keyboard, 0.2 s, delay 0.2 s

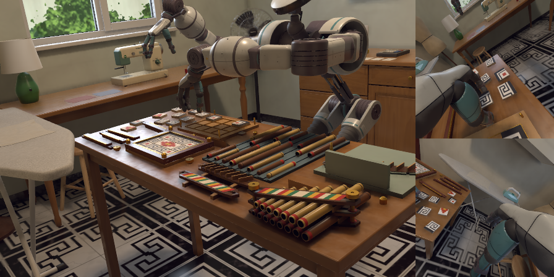R -259 203 2101, 0 100 0, -83 0 -56, 119, tips 21 -14 152, 30 130 154, 6 130 155. L -105 405 1693, 1 100 0, 67 -1 -74, 57, tips 21 -19 153, 30 -96 154, 5 -97 154. Base. Camera 1265, -3 31 95, 99 10 0

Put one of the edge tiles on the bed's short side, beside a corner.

L> a5 f5 w2
